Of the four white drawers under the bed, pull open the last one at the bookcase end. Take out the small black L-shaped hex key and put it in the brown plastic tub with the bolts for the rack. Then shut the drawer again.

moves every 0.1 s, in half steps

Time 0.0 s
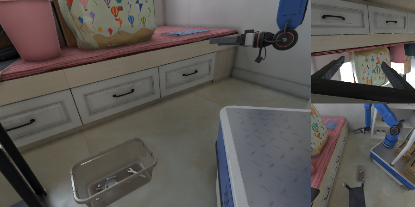C529 R570540473418508556444476421128

R500496500500500500460
R499500502498496499460
R495506504496488495460
R493514507492480490500
R491520511489474483460
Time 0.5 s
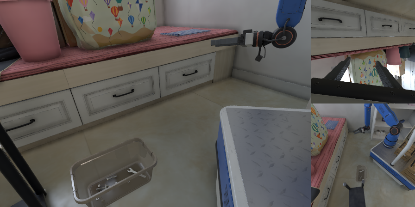C529 R569543474413514547451475416088

R491522511490470479460
R492522512492470476460
R495522511493472474460
R495522511493474471465
R495522511497476469500
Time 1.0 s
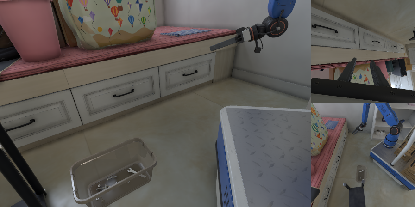C529 R568550477410538522469479407048

R496522509498478467500
R498522511498478467500
R499520512501480467500
R499522512503482466500
R501522513503482466500
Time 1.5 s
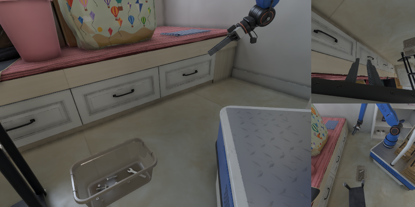C529 R568557481423563506482488402026

R500520514504482465500
R502520516504484465500
R502520516507486464500
R503522517509486465500
R502520516511486466500
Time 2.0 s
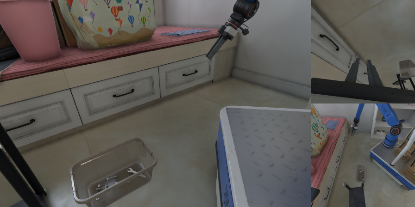C529 R568564486446584501495499400026

R503520517513488466500
R506518521515488467500
R504518522517488468500
R503518524519488467500
R503518524521488468500
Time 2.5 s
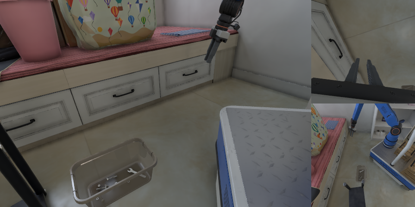C529 R569570492472595512509514401026

R502520526523486472500
R502520526525486473500
R500518529526486476500
R498518532529486478500
R500520529528488483500
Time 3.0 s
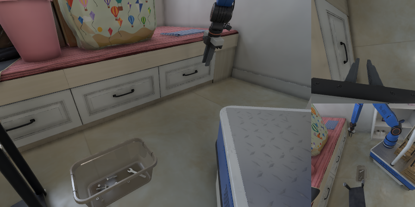C529 R568576500490594533527534410026

R498516525526488491500
R498512521521490494500
R496512524523488498500
R493516532528486502500
R490520537532484507500
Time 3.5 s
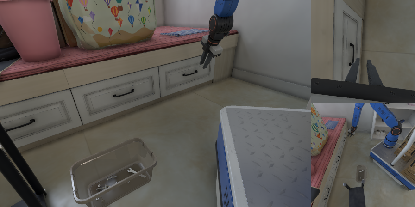C529 R566580508486584552537553424026

R487522537530482513500
R487518534528482519500
R486516532524484521500
R488514525519486522500
R492508519514490519500
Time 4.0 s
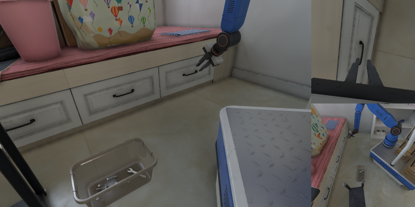C529 R562586516464568564536574443026

R495502511508494513500
hold
R500496500502498501500
hold
R502496501
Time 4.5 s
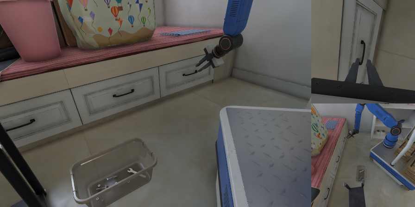C529 R562587517460565565534576445026

R498502506
R491516521
R484530535
R481538543
R480538544502502501500
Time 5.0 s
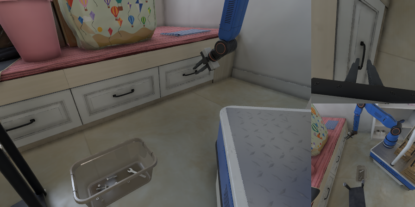C529 R558594525460565565534576445026

R481534540
R483526532
R488520525500500500500
R491514518
R496504509
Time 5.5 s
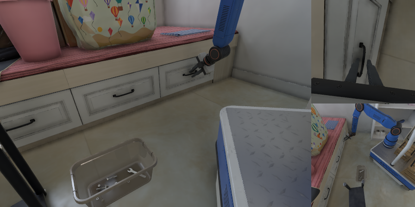C529 R554602532460564565534577445026

hold
hold
R499494497500500500474
hold
R500496500
hold
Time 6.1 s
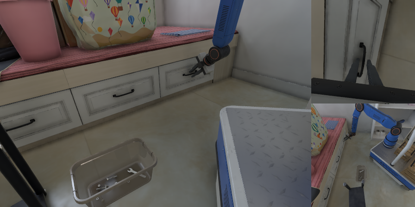C529 R554601532460564565534577445017

hold
hold
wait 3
R511496481
R524496461498500499500
R536496440497500498500
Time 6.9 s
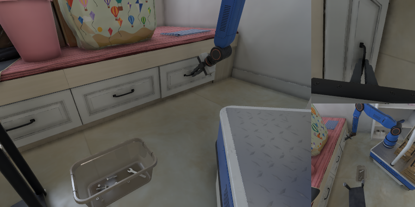C529 R556601528460564565534577445010

R543496428494500498500
R548496417494500498500
R552496412493500496500
R554496409493500496500
R554496409493500496500
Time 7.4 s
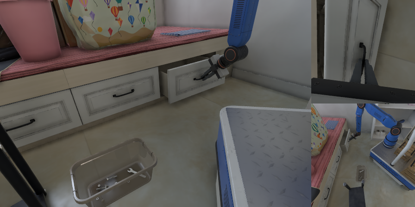C529 R570602507461568563536574442010

R554496409493500496500
R554496409492500497500
R554496409492500497500
R554496409493500496500
R553496410493500496500
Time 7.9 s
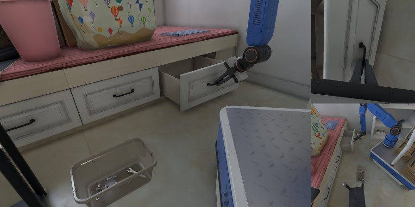C529 R585602482463572559538570439010

R551496414
R543496425495500497500
R536496440
R526496455497500498500
R519496467497500498513
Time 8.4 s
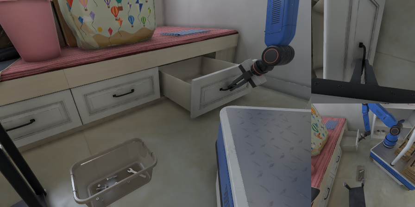C529 R596602464465574557539567437010

R509496482
hold
hold
hold
hold
R500496500
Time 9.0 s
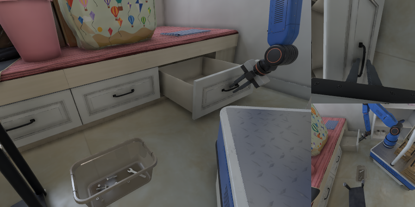C529 R597602462465575556540566436023

hold
R500494500
R500492500
R500494500
hold
hold
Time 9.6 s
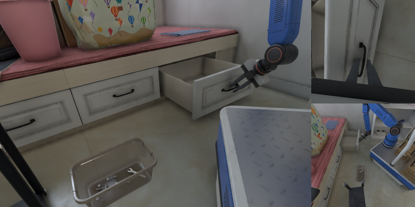C529 R597601462465575556540566436023

R506476487
R514452476
R512424479502490494500
R505406489502480489500
R499396497506474487500
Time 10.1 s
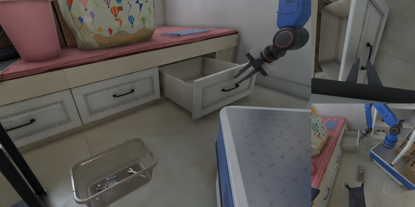C529 R600584458464576554549565441023

R495396504508472484500
R492406516509472482500
R485422526509470482500
R479440539511470483500
R473454552514470483500
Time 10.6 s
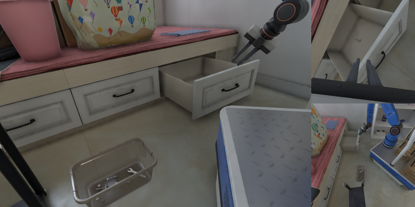C529 R596563465462577552572560465023

R465472563516470484500
R461484573514470486500
R458492578514470486500
R456494581516470484500
R456496584514470483500
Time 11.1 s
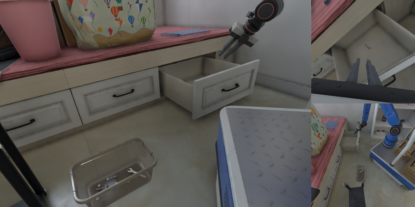C529 R584561485459575551586550496023

R456496584514472483500
R457498582516472484500
R458504580514472483500
R462514575513472480500
R463524569513472480539
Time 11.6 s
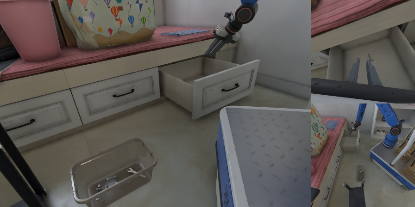C529 R572564507458576549591533526023

R467540564511474481500
R471554562509474479500
R473572554506474477500
R478586543503478478500
R486594532502480479500
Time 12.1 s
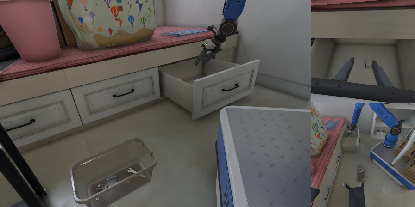C529 R564584521463582544586513548062

R490598522501480481500
R492594519501482484500
R493586517501484484500
R497564512501488488500
R497540508501490491500
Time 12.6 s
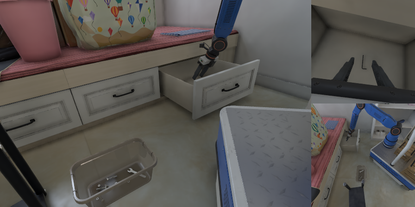C529 R563607525468587539579502561062

R499516504
R499502502
hold
hold
R496518502500500500460
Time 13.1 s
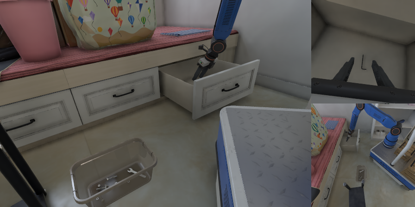C529 R562609526469587539578500563062

R493540507500498500460
R490548508502498501460
R489538512
R492528509500500500487
R496518507
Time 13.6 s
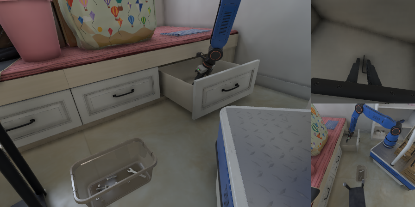C529 R560621528468587538577501564022

R498510503
R499506502
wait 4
R500498500
R500500500
R500502500
hold
hold
R500500500
R500498500500500500481
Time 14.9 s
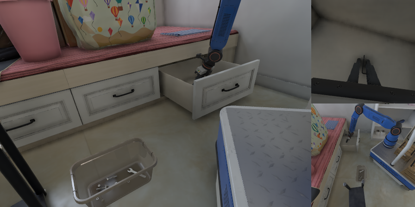C529 R559622529468587538577501563019

hold
hold
hold
hold
hold
R506474492
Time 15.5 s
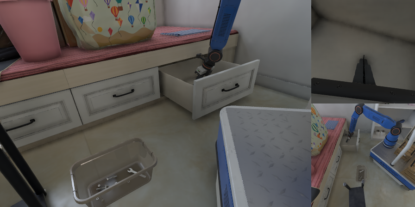C529 R560622529468587538577500563002

R511448483
R514428483
R514422483502500501500
R510410485503502502500
R508398488505506503500
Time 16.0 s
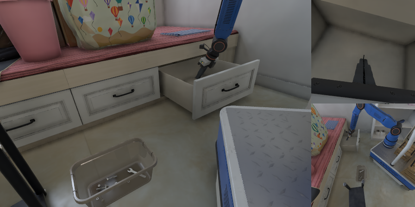C529 R563605525468586540578500563002

R507388490506508506500
R507386490507506507500
R499388483508506506500
R490392472508506506500
R475406452506504506500
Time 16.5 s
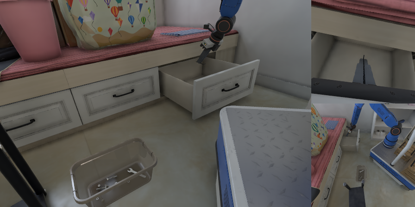C529 R563575521466581548582500557002

R462426431503500507500
R450454416
R444476407498496503500
R439490404496494502500
R436492405494492501500
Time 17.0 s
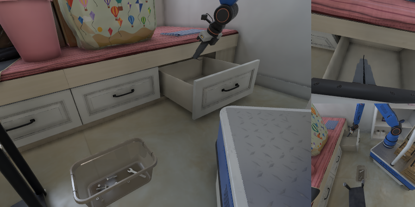C529 R550564498463579548581503559002

R437496403496492499500
R439496404496492499500
R439496404496492499500
R439496404497490501500
R439496404498490499500
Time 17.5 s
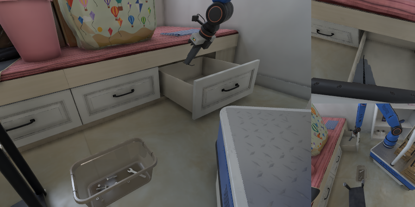C529 R534564471460581543577504564002

R438498406498490499500
R439500404499488497500
R442502403499488497500
R441504405499488497500
R438506406498486496500
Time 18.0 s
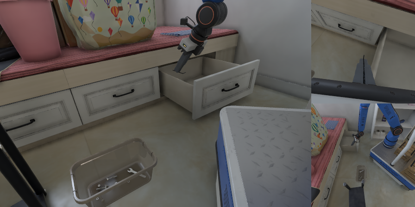C529 R518565445459582539570501571002

R439508404495484497500
R439510404492482497500
R442514403491482499500
R442518403491482499500
R442520403489482498500
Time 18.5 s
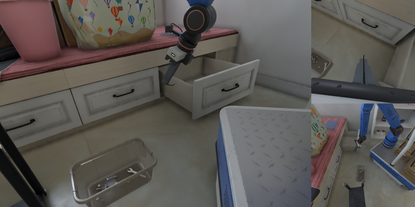C529 R502569418456586527558504581002

R442522403491480496500
R441522405492480497500
R441524405492482497500
R442524406492482497500
R442524406494480498500
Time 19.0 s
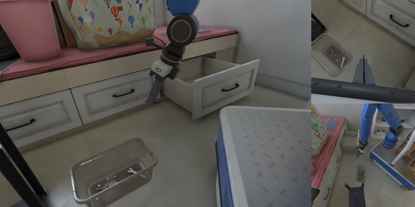C529 R486577392456589514544507590002

R442522406494482498500
R442522406495482497500
R442524406495482497500
R441524408496482499500
R445522410496482499500
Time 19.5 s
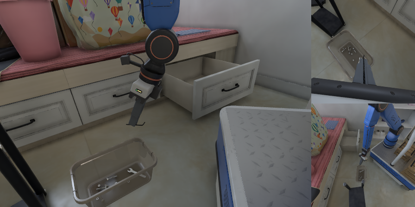C529 R470584366458591503528510595002

R449520418497484501500
R461514436497488501500
R474508456497492501500
R486502478
hold
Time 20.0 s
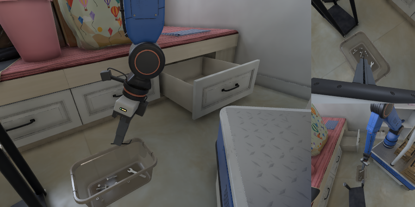C529 R461589351458591497519512597002

hold
hold
R499516497500492500500
R499540494500482500500
R498562492502474501500
